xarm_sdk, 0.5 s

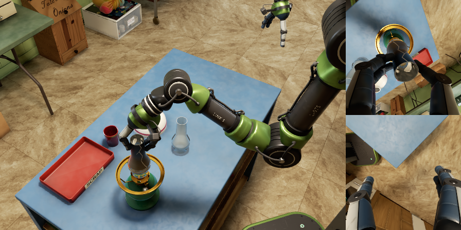R 680 -39 287, 0 0 -100, 100 0 0, 126, tips 0 -75 146, 12 74 147, -12 74 147. L 253 651 294, -1 23 -97, -3 97 23, 35, tips 0 26 145, 12 -26 146, -12 -27 146. Base. Camera -341 735 1062, 65 -21 -73, -29 -96 1
right.set_servo_cartesian([680.3, -39.4, 287.1, -179.8, 0.1, 90.0])
right.set_gripper_position(850)
right.move_thumb(0.0, -74.8, 145.6)
right.move_index(11.5, 73.6, 146.7)
right.move_middle(-11.5, 73.6, 146.7)
left.set_servo_cartesian([253.1, 650.9, 294.1, 166.8, 0.0, -178.1])
left.set_gripper_position(239)
left.move_thumb(0.0, 26.3, 145.0)
left.move_index(11.5, -25.8, 146.4)
left.move_middle(-11.5, -26.7, 146.4)
base.move(0.0, 0.0, 0.0)

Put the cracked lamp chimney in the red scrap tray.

left.set_servo_cartesian([253.4, 651.4, 308.6, 167.2, -0.1, -178.1])
left.set_gripper_position(137)
left.move_thumb(0.0, 19.5, 143.7)
left.move_index(11.5, -20.3, 145.3)
left.move_middle(-11.5, -19.8, 145.4)
